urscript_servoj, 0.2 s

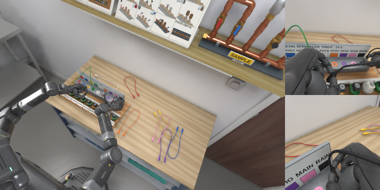R joints 60 -2 -61 59 -2 -72 125, 688 23 946, 57 38 -73, 58 -81 3, 1, tips 17 34 106, 19 56 108, 6 45 63, -10 43 56, -22 42 51. L joints 43 48 -31 102 63 -57 57, 559 204 1034, 13 -68 -72, -98 -18 0, 1, tips 18 -35 106, 19 -57 108, 7 -45 62, -10 -43 56, -22 -42 51. Torso joints 335. Base. Camera 142 -369 2035, 53 20 -83, 49 -87 10
servoj([1.0474, -0.0279, -1.0570, 1.0317, -0.0436, -1.2556, 2.1755]) # right
rq_move(252) # right
set_thumb([0.017, 0.034, 0.106]) # right
set_index([0.019, 0.056, 0.108]) # right
set_middle([0.006, 0.045, 0.063]) # right
set_ring([-0.010, 0.043, 0.056]) # right
set_little([-0.022, 0.042, 0.051]) # right
servoj([0.7426, 0.8431, -0.5374, 1.7773, 1.0971, -1.0004, 1.0004]) # left
rq_move(252) # left
set_thumb([0.018, -0.035, 0.106]) # left
set_index([0.019, -0.057, 0.108]) # left
set_middle([0.007, -0.045, 0.062]) # left
set_ring([-0.010, -0.043, 0.056]) # left
set_little([-0.022, -0.042, 0.051]) # left
set_torso([0.335])
set_base([0.000, 0.000, 0.0000])

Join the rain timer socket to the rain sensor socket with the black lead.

servoj([1.0490, -0.0336, -1.0575, 1.0167, -0.0449, -1.2464, 2.1770]) # right
rq_move(255) # right
set_thumb([0.018, 0.044, 0.101]) # right
set_index([0.020, 0.046, 0.102]) # right
set_middle([0.006, 0.044, 0.063]) # right
set_ring([-0.010, 0.042, 0.056]) # right
set_little([-0.021, 0.041, 0.051]) # right
rq_move(255) # left
set_thumb([0.018, -0.040, 0.104]) # left
set_index([0.020, -0.051, 0.105]) # left
set_little([-0.021, -0.041, 0.051]) # left
set_base([0.000, 0.000, -0.0001])
